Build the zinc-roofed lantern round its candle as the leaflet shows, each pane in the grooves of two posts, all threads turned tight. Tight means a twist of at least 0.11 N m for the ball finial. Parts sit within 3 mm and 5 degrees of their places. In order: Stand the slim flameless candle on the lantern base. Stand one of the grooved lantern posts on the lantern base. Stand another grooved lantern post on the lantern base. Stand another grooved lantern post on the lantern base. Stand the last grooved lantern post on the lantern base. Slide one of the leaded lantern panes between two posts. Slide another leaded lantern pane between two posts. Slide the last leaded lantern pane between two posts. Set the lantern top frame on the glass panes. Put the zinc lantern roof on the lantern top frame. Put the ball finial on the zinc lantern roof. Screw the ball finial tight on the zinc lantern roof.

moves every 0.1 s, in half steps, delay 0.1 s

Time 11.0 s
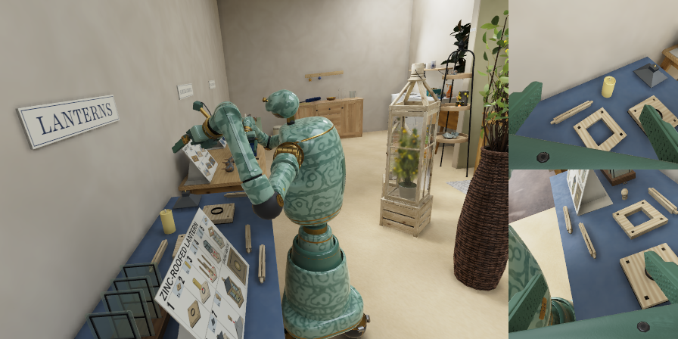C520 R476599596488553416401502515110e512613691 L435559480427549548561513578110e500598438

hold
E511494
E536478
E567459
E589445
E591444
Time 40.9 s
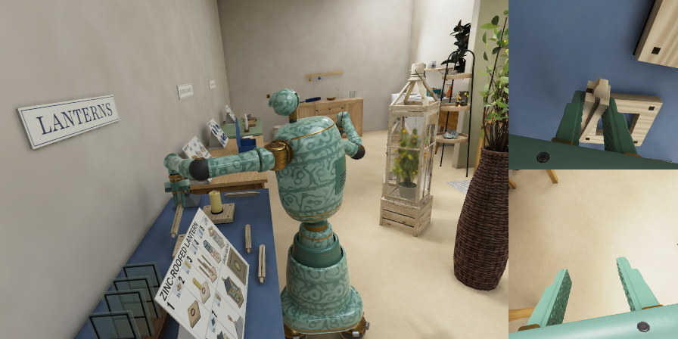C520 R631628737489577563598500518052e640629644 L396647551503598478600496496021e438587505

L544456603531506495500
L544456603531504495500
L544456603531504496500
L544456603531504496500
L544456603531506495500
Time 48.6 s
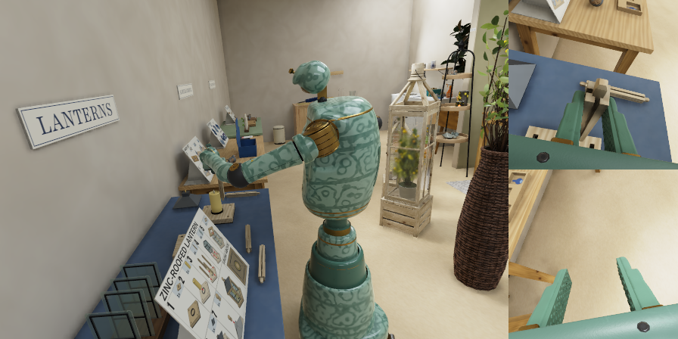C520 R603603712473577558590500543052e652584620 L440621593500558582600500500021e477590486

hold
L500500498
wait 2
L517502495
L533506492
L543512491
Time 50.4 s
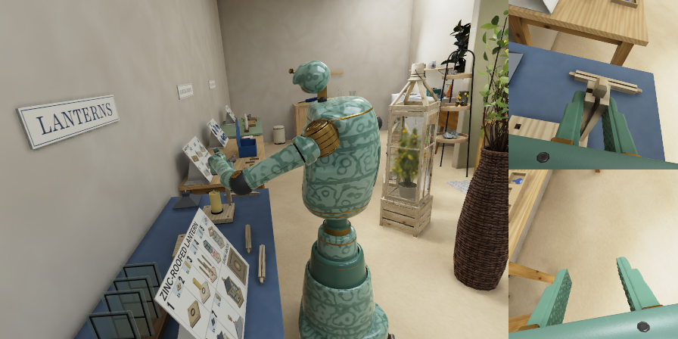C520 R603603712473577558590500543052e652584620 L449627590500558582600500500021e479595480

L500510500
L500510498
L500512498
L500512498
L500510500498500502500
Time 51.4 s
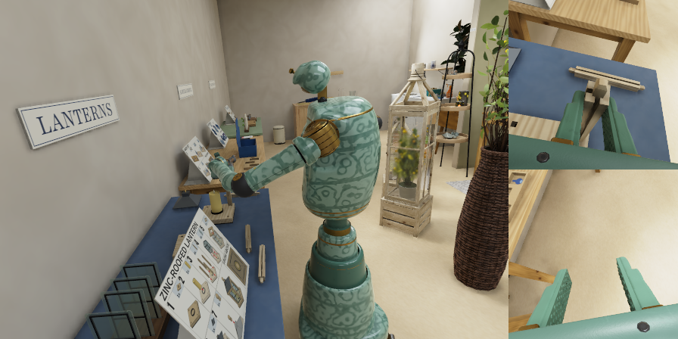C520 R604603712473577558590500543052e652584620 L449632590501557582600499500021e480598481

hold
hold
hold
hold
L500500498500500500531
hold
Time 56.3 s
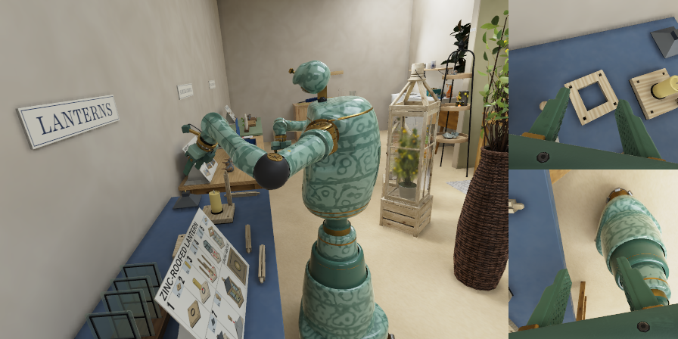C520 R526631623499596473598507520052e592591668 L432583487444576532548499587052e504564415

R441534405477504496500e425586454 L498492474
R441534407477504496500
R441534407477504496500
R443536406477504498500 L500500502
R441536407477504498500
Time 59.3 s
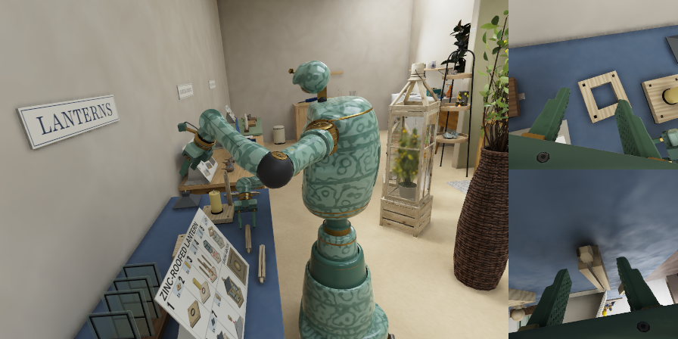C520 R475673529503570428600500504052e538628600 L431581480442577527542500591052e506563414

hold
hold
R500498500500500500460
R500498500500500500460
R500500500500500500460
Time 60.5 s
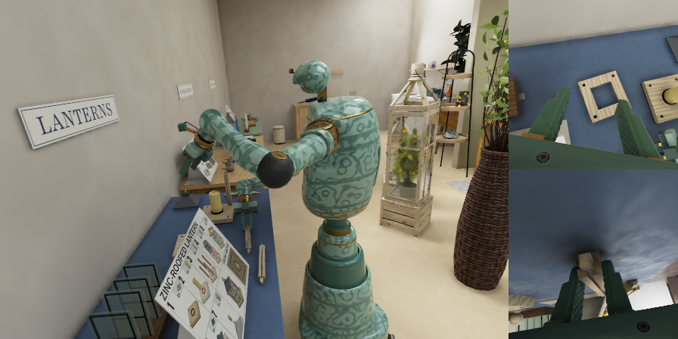C520 R475674528503570429600501504021e537628599 L431581480442577527542500591052e506563414

R490432504501498508500
R479424508505494515500
R467434510506490525500e467472530
R460450513507486531500
R458460515508486533500
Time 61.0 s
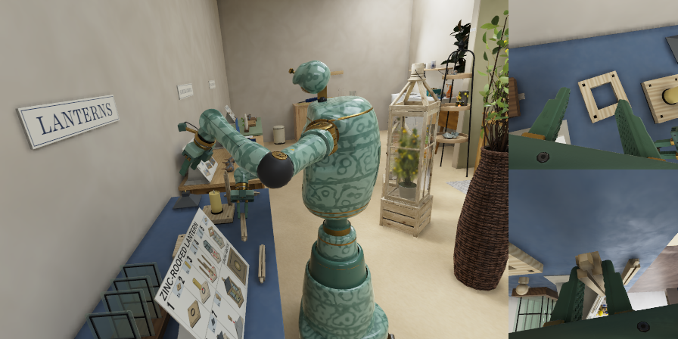C520 R470658529496573432599514509021e533624604 L431581480442577527542500591052e506563414

R456462514510486535500
R456462514510486535500
R456462514510486535500
R456462514508488535500
R456462514508488535500
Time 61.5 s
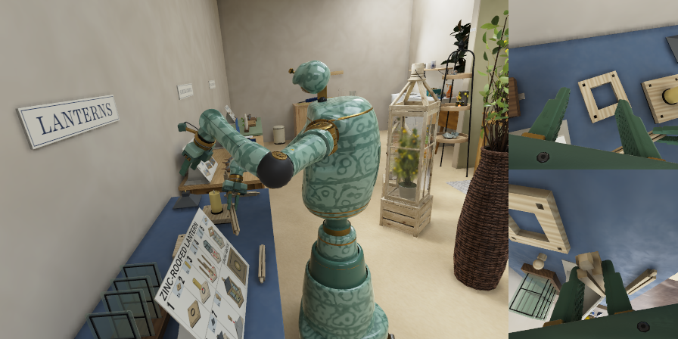C520 R458649533481575437587542524021e527618608 L431581480442577527542500591052e506563414

R456462516510486535500
R456462516512486532500
R455462520512486532500
R457464524514486532500
R460466527514486534500
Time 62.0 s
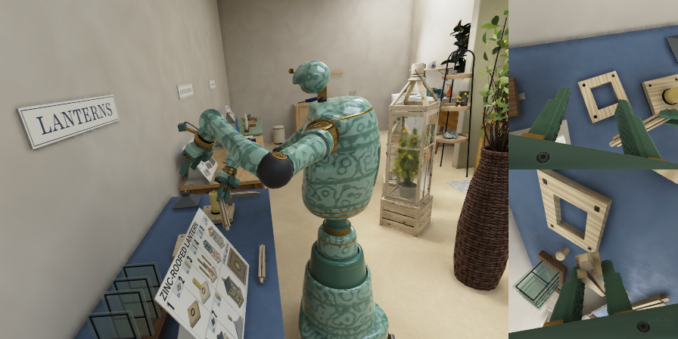C520 R446639538467573441567563540021e522612611 L431581480442577527542500591052e506563414

R461466531516486532500
R461468533518486531500
R460468537518488531500
R462470541519488529500
R464470541519486529500
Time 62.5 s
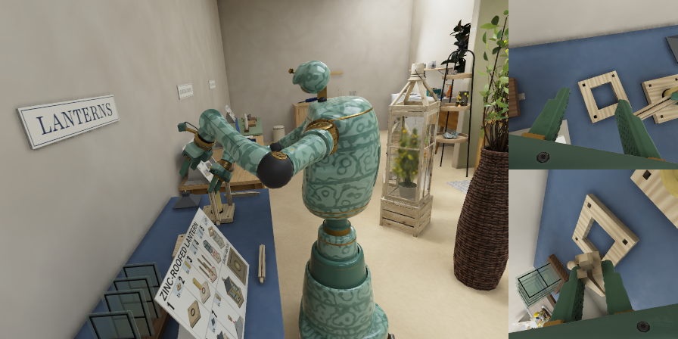C520 R435631546453570447541571557021e519606615 L431581480442577527542500591052e506563414

R464472541521486529500
R465474543523488527500
R466474540525488526500
R468474540525488526500
R470476540526488524500
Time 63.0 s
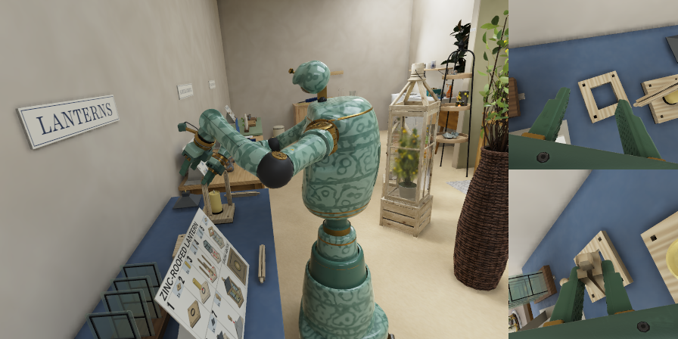C520 R426624557442567455516564575021e517600621 L431581480442577527542500591052e506563414

R472478539526488524500
R475482543528490522500
R476484547530492521500
R475486557533494517500
R477492567537496512500
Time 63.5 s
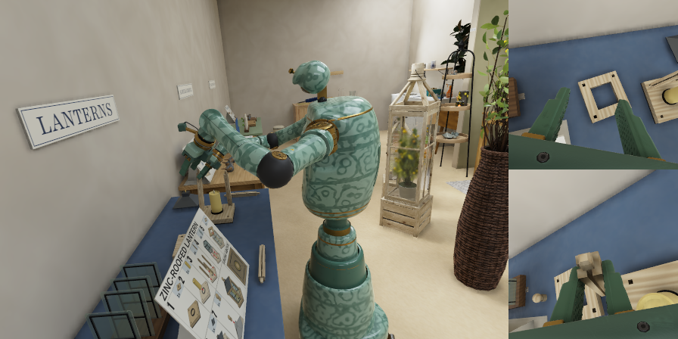C520 R418620568432565466497544590021e516595625 L431581480442577527542500591052e506563414

R479496577538500508500
R480502583537502504500
R483504588535506502500e497466521
R484506586532508499500e497462519
R490506571526506498500e496464515
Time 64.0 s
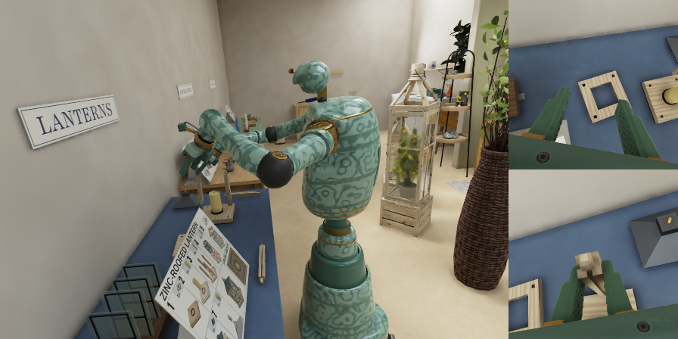C520 R413620589429569489496512599021e515587630 L431581480442577527542500591052e506563414

R494504550518504497500e495470509
R498502525510504498500e499482504
R499500508
hold
hold
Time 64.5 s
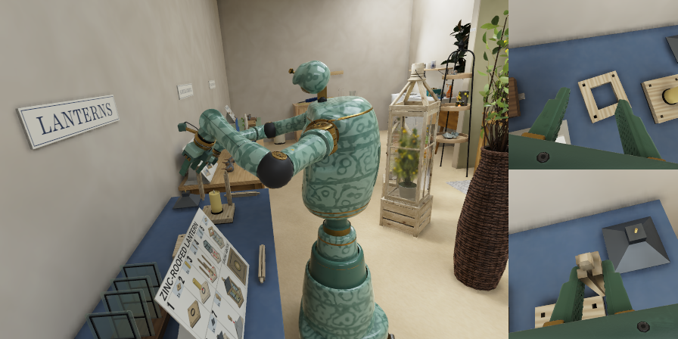C520 R411622598430571499500500600021e514581632 L431581480442577527542500591052e506563414

hold
hold
R504498499
hold
R502498500
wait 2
R512502486
R521504470
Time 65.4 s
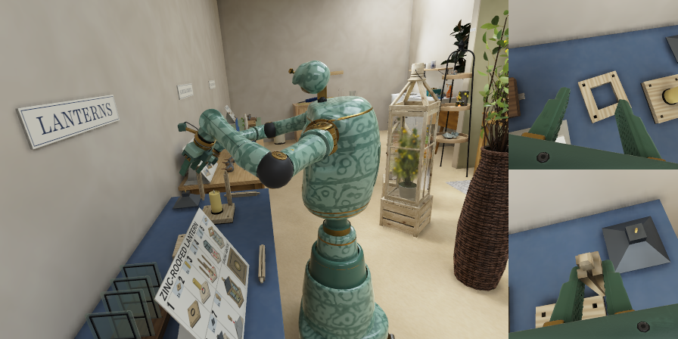C520 R412621598430571499500501600021e514580632 L431581480442577527542500591052e506563414

R530508460e503498506
R530512460e501492504
R520520474e500498500
R508524488500498500500e502508498
R502518498
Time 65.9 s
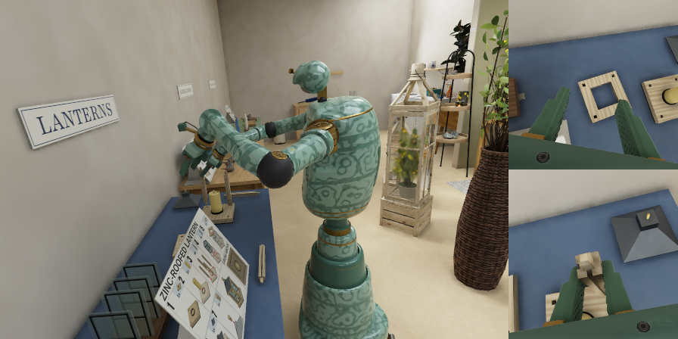C520 R418625590430571499500501600021e514580633 L431581480442577527542500591052e506563414

hold
R502498500
R502498500
hold
R500504500
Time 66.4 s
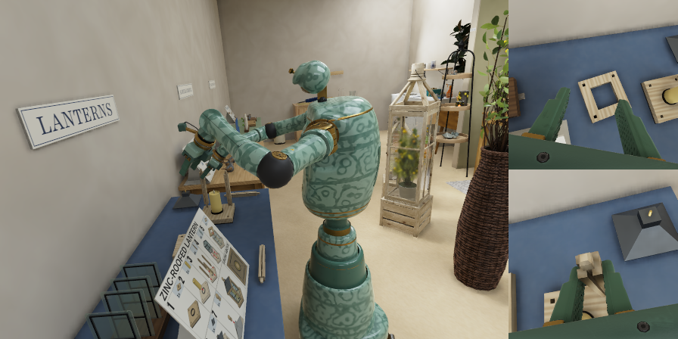C520 R418627590430571499499500600021e515581633 L431581480442577527542500591052e506563414

R502506500
R502508500
R502510500
R502512500
R502510500
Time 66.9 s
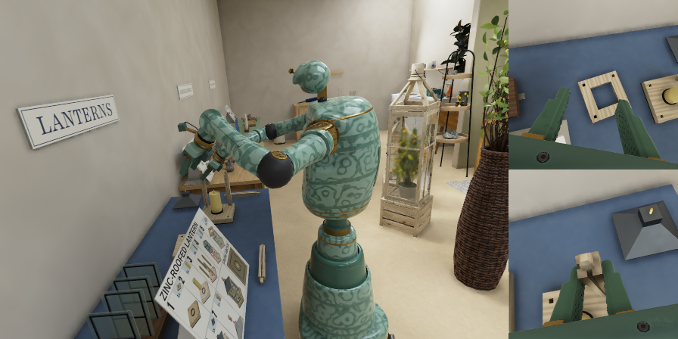C520 R418629589430571499499500600021e515583632 L431581480442577527542500591052e506563414

R502510500
R500510500
R500510500
R500508500
R502508500
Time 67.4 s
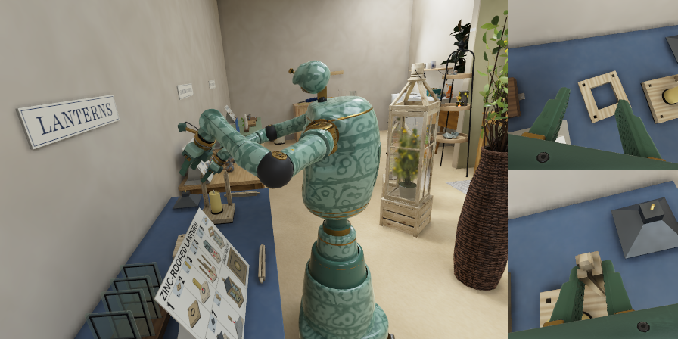C520 R418632590430571499499501600021e515584632 L431581480442577527542500591052e506563414

R502508500
R502508500
R500498500
hold
hold
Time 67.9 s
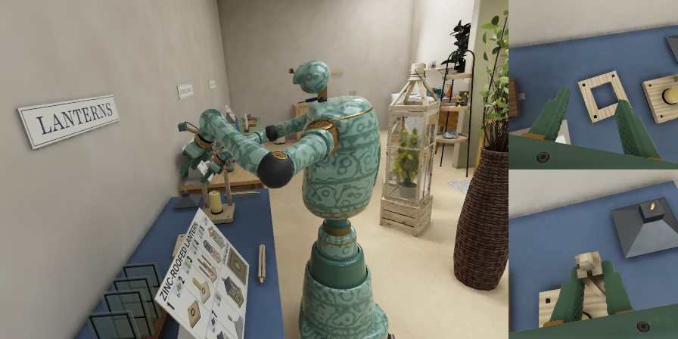C520 R418632589430571499499500600021e515585631 L431581480442577527542500591052e506563414

hold
hold
R502500500
R502500500500500500531
hold
hold
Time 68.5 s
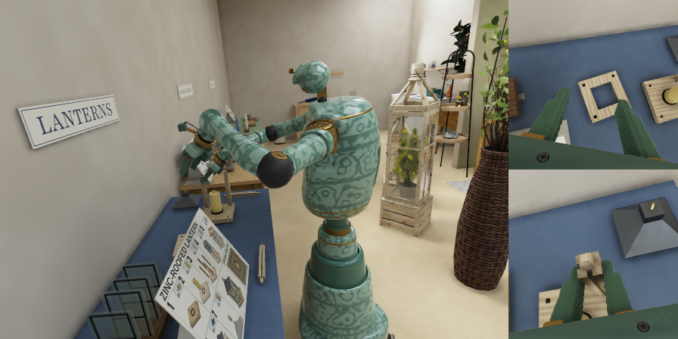C520 R418632589430571499499500600029e515585631 L431581480442577527542500591052e506563414

hold
hold
hold
R510478500
R520454501
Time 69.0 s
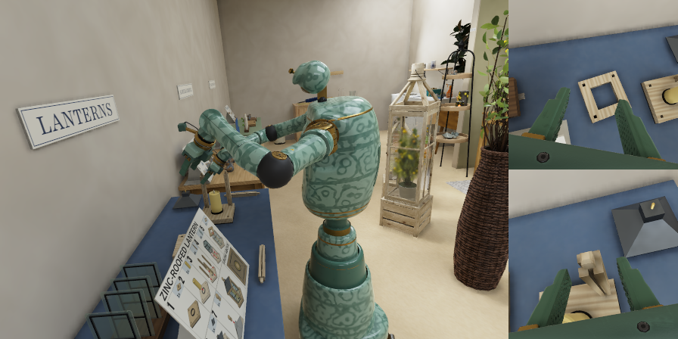C520 R418632589430571499499500600052e515585631 L431581480442577527542500591052e506563414

R532428499
R543420491495504497500
R548448471488510490500e498452514
R549490453481516481500e489466494
R547518441478520475500
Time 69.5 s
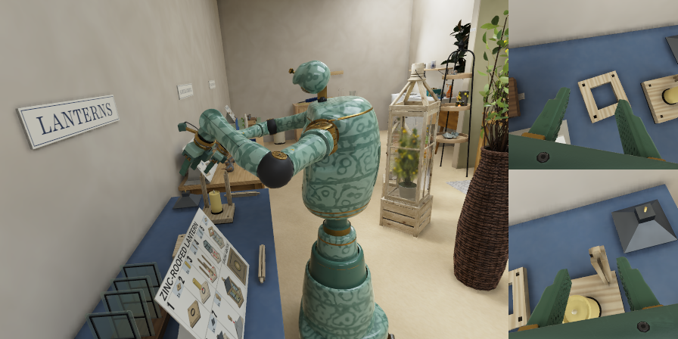C520 R426618587432573499502504600052e516576638 L431581481442577527542500591052e506563414

R546528439476522476500
R544532440476520476500
R545530442476520476500
R544530440476520476500
R544530438476520476500
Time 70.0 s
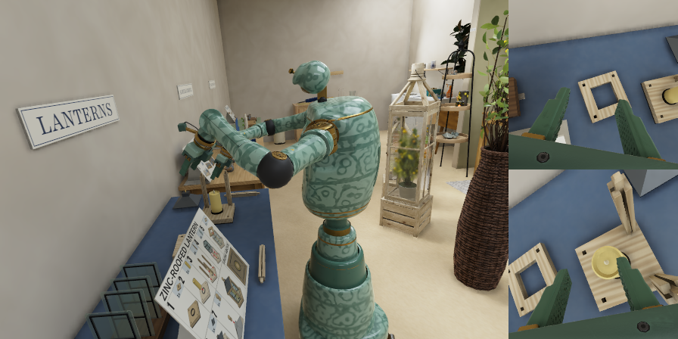C520 R438624572448585493523522595052e513577631 L431581480442577527542500591052e506563414

R544530438476520476500
R544530440476520478500
R544530440476520478500
R544530440476520476500
R544528440476520476500
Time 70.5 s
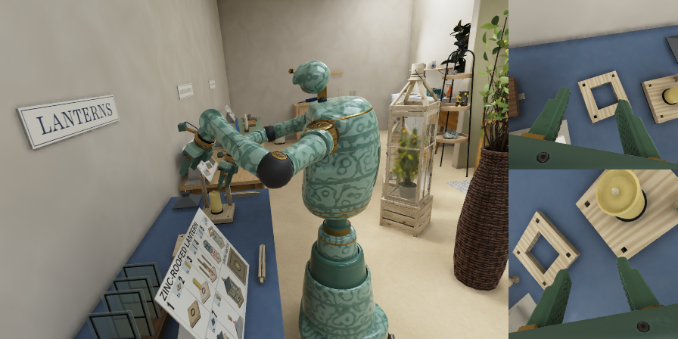C520 R450632556464592482546535582052e511585624 L431581480442577527542500591052e506563414

R545528442476520478500
R545528442476520478500
R543530444476520478500
R543530444476520478500
R543530446476520476500
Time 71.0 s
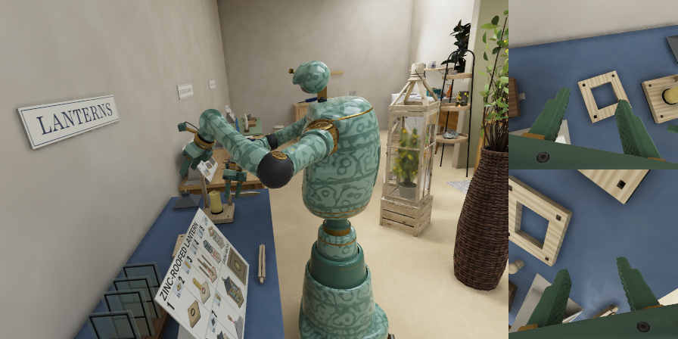C520 R461640540479592467568538563052e513596617 L431581480442577527542500591052e506563414

R543528446476520476500
R544528448476520478500
R544530450476522478500
R546530449476520478500
R544528448476520478500
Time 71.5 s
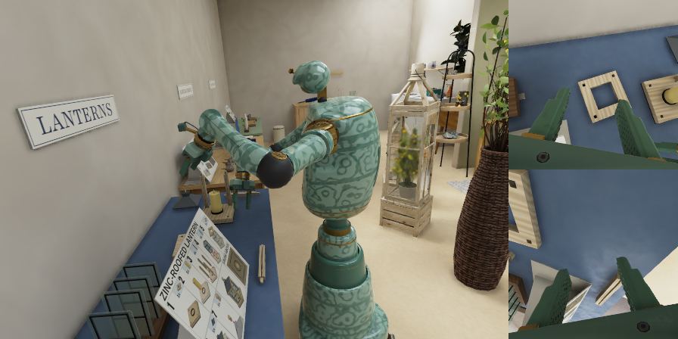C520 R472647526490586450586533540052e520609611 L431581480442577527542500591052e506563414

R542528448476520478500
R542528450476520478500
R542528450474520476500
R542528450474522476500
R542528450476522478500
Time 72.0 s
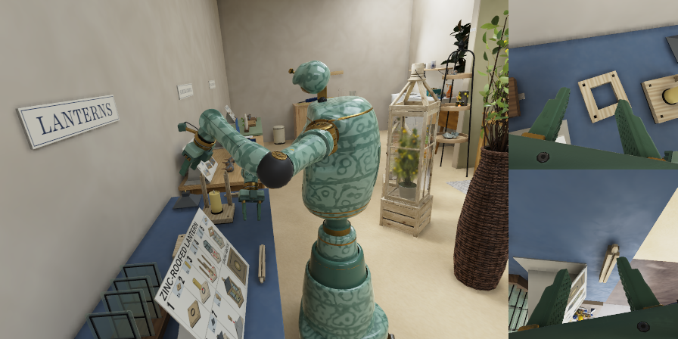C520 R483655513497575434597519517052e530622604 L431581480442577527542500591052e506563414

R541526454478520479500
R535522457481518481500
R528518465483514485500
R520514476486510490500
R512508488493506495500
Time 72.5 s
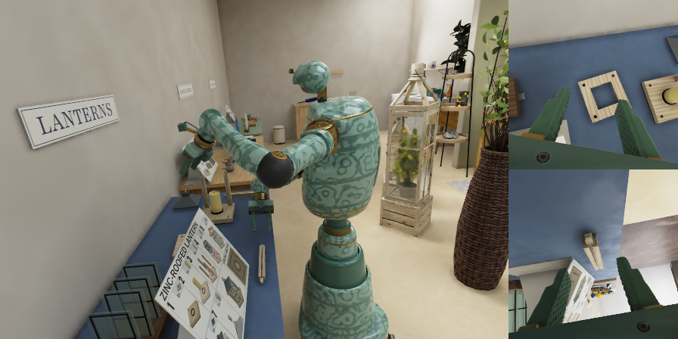C520 R493661501497561421600502498052e544632596 L431581480442577527542500591052e506563414

R505502495498502498500
hold
hold
hold
hold
Re490494510
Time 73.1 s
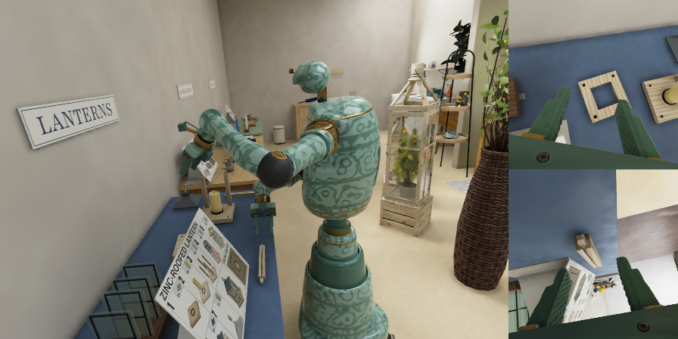C520 R494662499496559419600500495052e546633595 L431581480442577527542500591052e506563414

Re472484527
Re456474538
R498500502e450466541
Re448462537
R500500500e450462529
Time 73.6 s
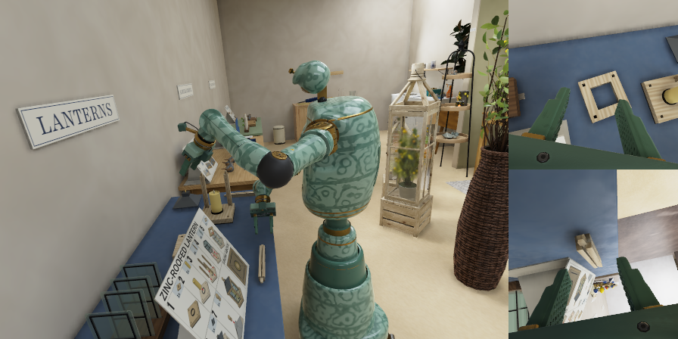C520 R494662499496559419600500495052e539628602 L431581480442577527542500591052e506563414

R498506488504500499500e462470501
R493514471510500500500e470478469
R490520453516500499500e470478442
R487526447518500499500e471478428
R488532451516500499500
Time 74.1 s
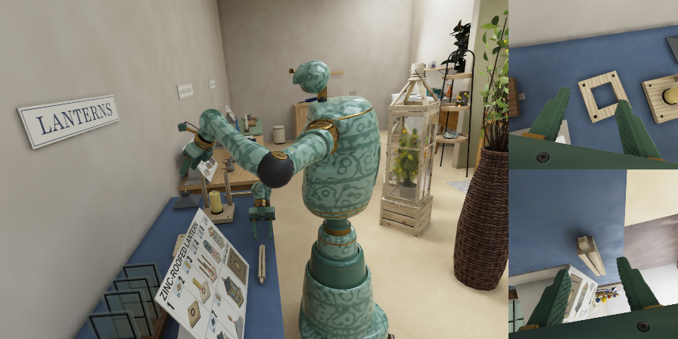C520 R492666492497565424600500495052e529621599 L431581480442577527542500591052e506563414

R494536463510500500500
R498532474506500501500
R499526484
R499516492
R500506498
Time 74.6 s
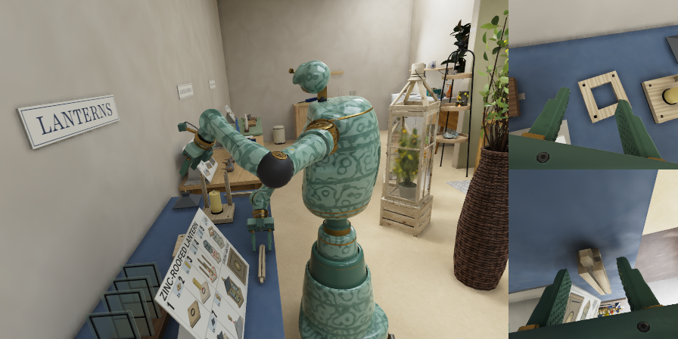C520 R491674484497570429600500496052e527619585 L431581480442577527542500591052e506563414

hold
R502498502500500500460
R500500502500500500460
R500500500500500500465
hold
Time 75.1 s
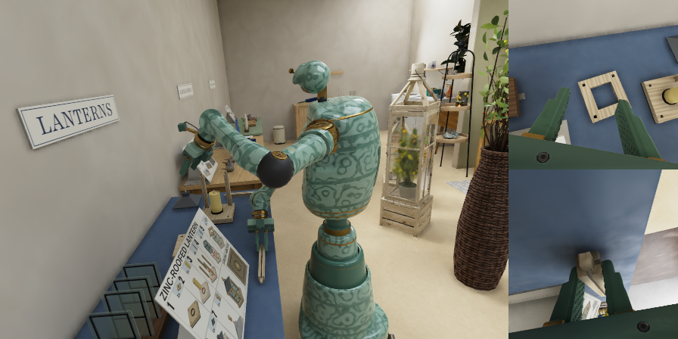C520 R491674484497570429600500495021e527619584 L431581480442577527542500591052e506563414

hold
hold
R500476500
R500452502500498502500
R493432509499492508500
R487428518500486514500
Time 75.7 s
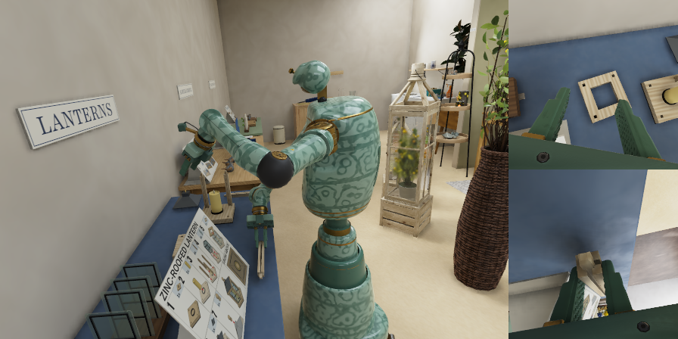C520 R490668485497571429600501497021e526617586 L431581480442577527542500591052e506563414

R480438528499478520500
R475456533500472524500
R474468535500472526500
R472470535501472528500
R474470535501472528500
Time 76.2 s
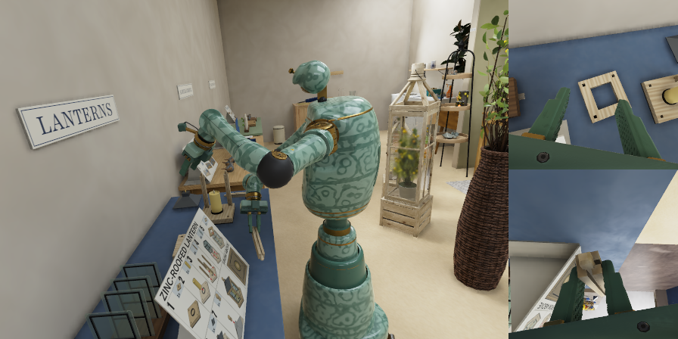C520 R484655492497570429596522518021e519610595 L431581480442577527542500591052e506563414

R472472535501472528500
R474470535500472526500
R474470535500472526500
R474470535501472528500
R472470535501472528500
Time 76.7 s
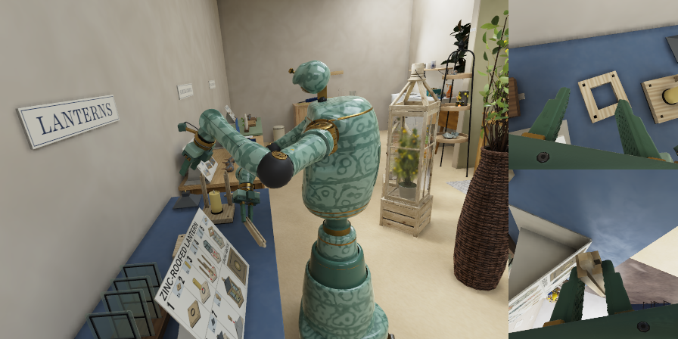C520 R477648502498570429580544541021e514603603 L431581480442577527542500591052e506563414

R472470535500472526500
R472472535500472526500
R474470535501472528500
R474470537503472528500
R474470537503472528500
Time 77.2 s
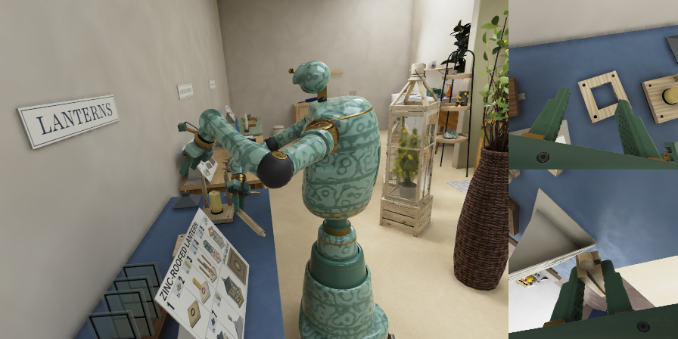C520 R470640511498570429553561558021e512597609 L431581480442577527542500591052e506563414

R472470537500472526500
R474472535500472526500
R474470535501472528500
R474472535501472528500
R476472535500472526500
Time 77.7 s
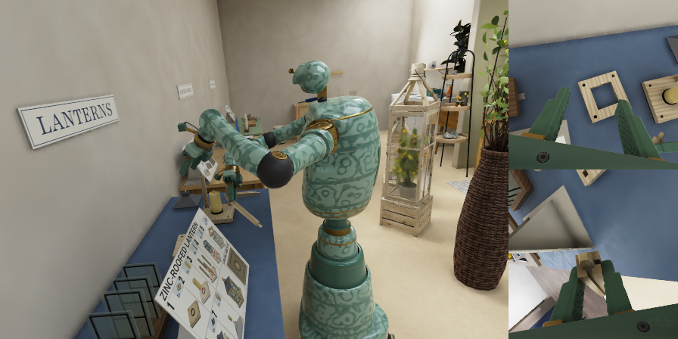C520 R462633521498570429520570569021e510590614 L431581480442577527542500591052e506563414

R477474532500472526500
R477476530501474528500
R479480530501474528500
R481482530501472528500
R482484527500472526500
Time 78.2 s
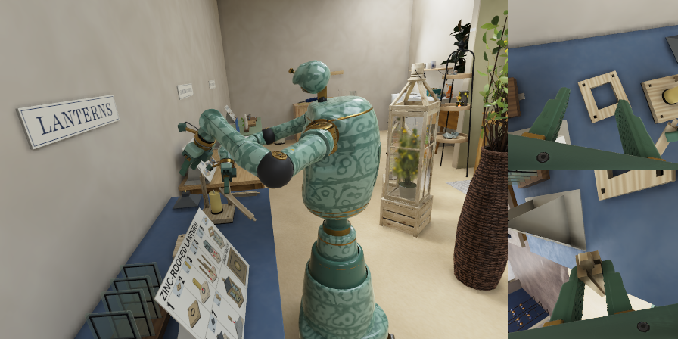C520 R456627529498570429485570570021e509586617 L431581480442577527542500591052e506563414

R482488525500472526500
R484490525500472526500
R486492523501472528500
R488492522501472528500
R489494520501472528500
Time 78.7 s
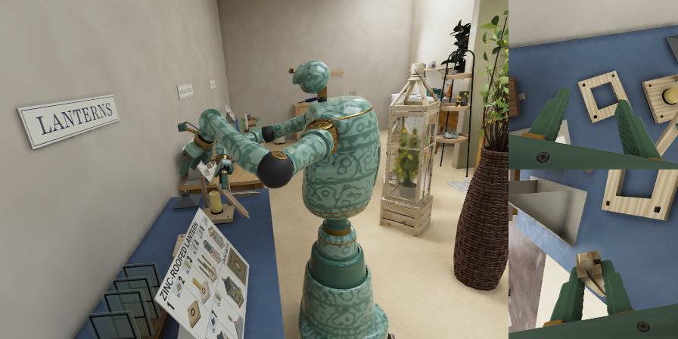C520 R452624535499570429451562562021e509583619 L431581480442577527542500591052e506563414

R487496520501472528500
R487496520500472526500
R490494522500472526500
R490494522501472528500
R488494522501472528500
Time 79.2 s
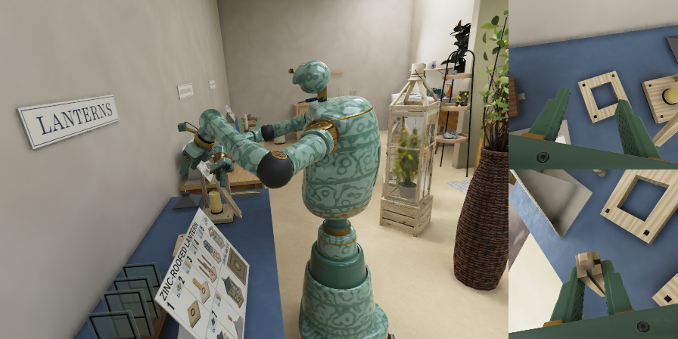C520 R448623541499570429423545546021e509581620 L431581480442577527542500591052e506563414

R487494520500472526500
R487494520500472526500
R489496520501472528500
R489496520501472528500
R489494520500472526500
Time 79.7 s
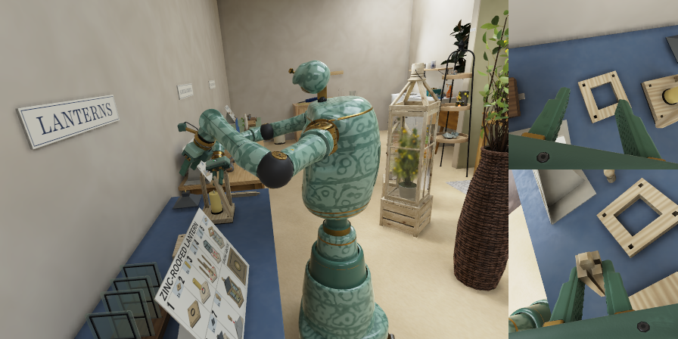C520 R445623547499570429406523524021e509580620 L431581480442577527542500591052e506563414

R489494520502474524500
R491496518502476522500
R492496514501480520500
R494498511501486516500
R497498507499492508500
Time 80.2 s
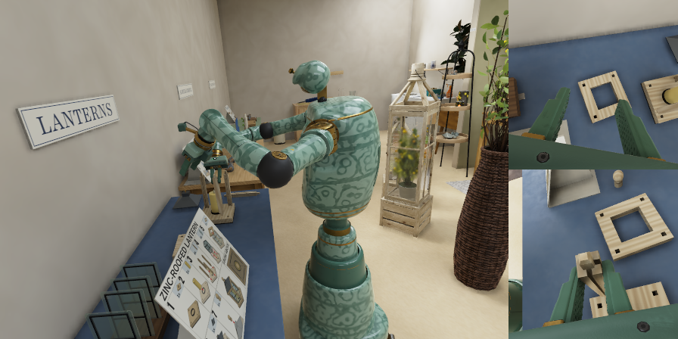C520 R442622551500571429400502503021e508578619 L431581480442577527542500591052e506563414

hold
hold
R514502508
R527504518
R539508526
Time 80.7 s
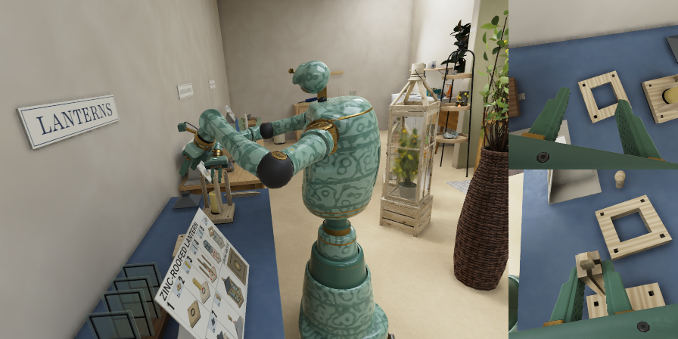C520 R443622553500571429400500501021e509578621 L431581480442577527542500591052e506563414

R539510528
R527518518
R514522508
R504514501
hold
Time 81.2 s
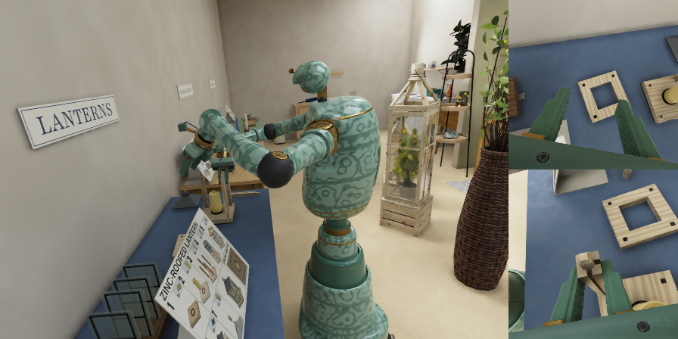C520 R450626557500571429400500501021e513582630 L431581480442577527542500591052e506563414

hold
hold
R500502500
R500506500
R500510500
R500510500
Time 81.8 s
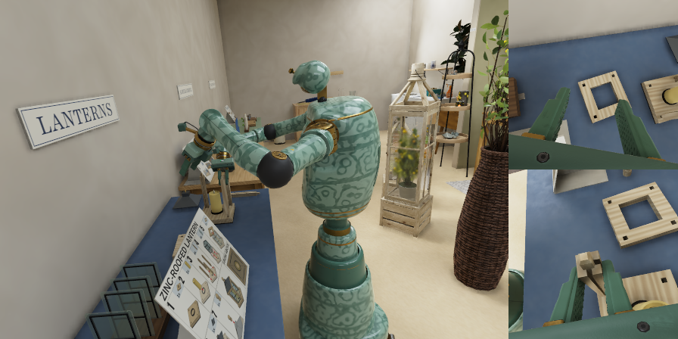C520 R450627557500571429400501501021e514583630 L431581480442577527542500591052e506563414

R502510500
R502510500
R500510502
R500508502
R500508500
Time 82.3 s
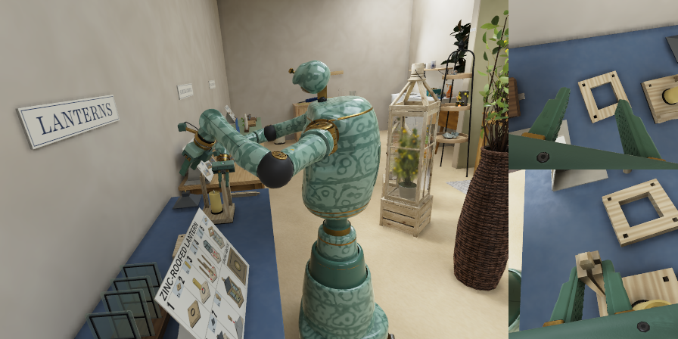C520 R450630557500570429400501501021e514584629 L431581480442577527542500591052e506563414

R502510500
R502510500
R502510500
R500498500
hold
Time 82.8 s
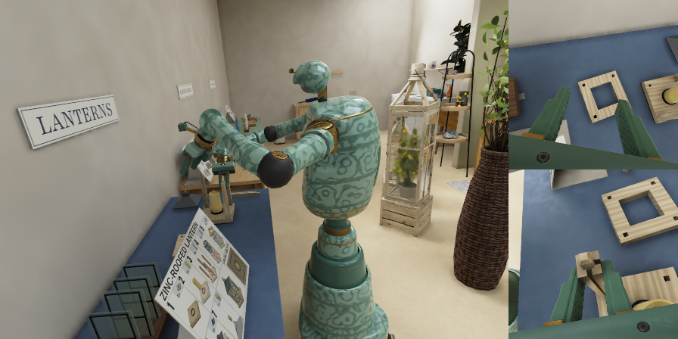C520 R450632557500570429400500501021e514585629 L431581481442577527542500591052e506563414

hold
R502500500
hold
hold
R500500500500500500531
